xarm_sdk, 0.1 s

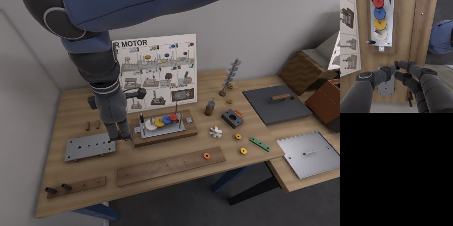R 817 45 156, 0 1 -100, -98 19 0, 0, tips 0 -11 176, 15 14 179, -15 6 176. Base. Camera 530 34 588, 53 -28 -80, -42 -91 4
arm.set_servo_cartesian([817.3, 45.2, 156.5, 179.8, 0.5, -101.0])
arm.set_gripper_position(0)
arm.move_thumb(0.0, -11.1, 176.5)
arm.move_index(15.2, 14.2, 179.0)
arm.move_middle(-15.2, 5.5, 175.6)
base.move(0.0, 0.0, 0.0)

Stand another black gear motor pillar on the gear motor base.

arm.set_servo_cartesian([833.5, -3.8, 158.1, 179.7, 0.2, -101.1])
arm.set_gripper_position(2)
arm.move_thumb(0.0, -4.2, 173.8)
arm.move_index(15.2, 4.8, 175.7)
arm.move_middle(-15.2, 5.2, 175.5)
